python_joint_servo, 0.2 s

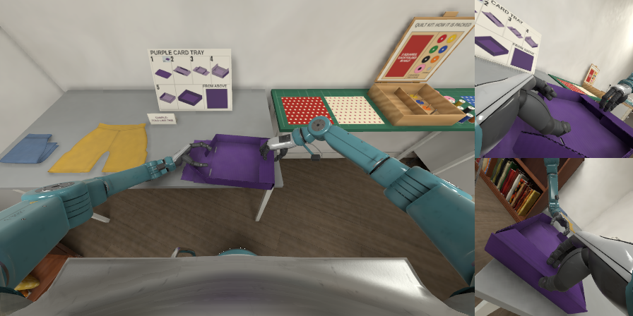R joints 51 34 -58 71 103 -58 -72, 502 -129 61, 3 22 -97, 10 97 23, 29, tips 15 14 125, 21 57 125, 4 60 125. L joints 48 33 -85 49 18 48 109, 517 131 47, -8 -96 -28, -97 13 -18, 62, tips 16 -9 124, 21 -85 126, 7 -87 125. Torso joints 355. Base. Head 0 55. Camera 122 0 600, 57 0 -82, 0 -100 0
right.servo_j([0.894, 0.596, -1.019, 1.245, 1.798, -1.007, -1.260])
right.gripper.move(0.029)
right.move_thumb(0.015, 0.014, 0.125)
right.move_index(0.021, 0.057, 0.125)
right.move_middle(0.004, 0.060, 0.125)
left.servo_j([0.836, 0.581, -1.486, 0.855, 0.311, 0.839, 1.907])
left.gripper.move(0.062)
left.move_thumb(0.016, -0.009, 0.124)
left.move_index(0.021, -0.085, 0.126)
left.move_middle(0.007, -0.087, 0.125)
torso.move(0.355)
base.move(0.000, 0.000, 0.000)
head.move(0.000, 0.961)

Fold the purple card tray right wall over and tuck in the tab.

right.servo_j([0.939, 0.582, -1.089, 1.257, 1.685, -1.003, -1.140])
right.gripper.move(0.014)
right.move_thumb(0.015, 0.017, 0.125)
right.move_index(0.021, 0.056, 0.125)
right.move_middle(0.004, 0.055, 0.125)
left.servo_j([0.841, 0.575, -1.496, 0.843, 0.307, 0.836, 1.927])
left.move_thumb(0.015, -0.010, 0.125)
left.move_middle(0.004, -0.086, 0.125)
